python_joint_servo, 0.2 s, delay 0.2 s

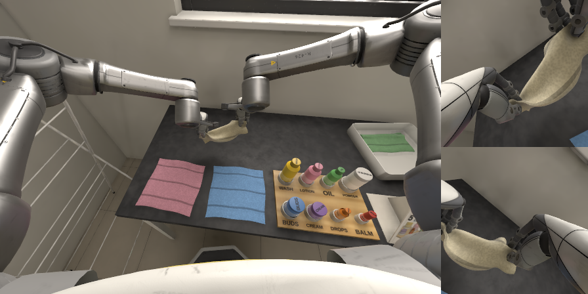R joints 94 52 -97 106 -124 64 -87, 623 -124 220, 0 0 -100, 100 -9 0, 5, tips 17 42 134, 26 64 137, 7 64 137, -12 55 132. L joints 88 40 -97 98 -128 57 -94, 626 36 153, -1 0 -100, -99 14 1, 2, tips 18 -45 133, 26 -62 136, 6 -63 136, -11 -56 132. Torso joints 801. Base. Head -4 52. Camera 132 -6 693, 61 -4 -79, -7 -100 0
right.servo_j([1.640, 0.903, -1.700, 1.855, -2.156, 1.114, -1.524])
right.gripper.move(0.005)
right.move_thumb(0.017, 0.042, 0.134)
right.move_index(0.026, 0.064, 0.137)
right.move_middle(0.007, 0.064, 0.137)
right.move_ring(-0.012, 0.055, 0.132)
left.servo_j([1.543, 0.691, -1.688, 1.705, -2.242, 0.994, -1.639])
left.gripper.move(0.002)
left.move_thumb(0.018, -0.045, 0.133)
left.move_index(0.026, -0.062, 0.136)
left.move_middle(0.006, -0.063, 0.136)
left.move_ring(-0.011, -0.056, 0.132)
torso.move(0.801)
base.move(0.000, 0.000, 0.000)
head.move(-0.069, 0.908)

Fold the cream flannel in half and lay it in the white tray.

right.servo_j([1.612, 0.886, -1.707, 1.786, -2.165, 1.069, -1.565])
right.gripper.move(0.000)
right.move_thumb(0.019, 0.059, 0.128)
right.move_index(0.023, 0.049, 0.132)
right.move_middle(0.007, 0.056, 0.133)
right.move_ring(-0.012, 0.054, 0.131)
left.servo_j([1.526, 0.661, -1.688, 1.644, -2.271, 0.984, -1.631])
left.gripper.move(0.000)
left.move_thumb(0.019, -0.057, 0.128)
left.move_index(0.023, -0.051, 0.132)
left.move_middle(0.006, -0.058, 0.133)
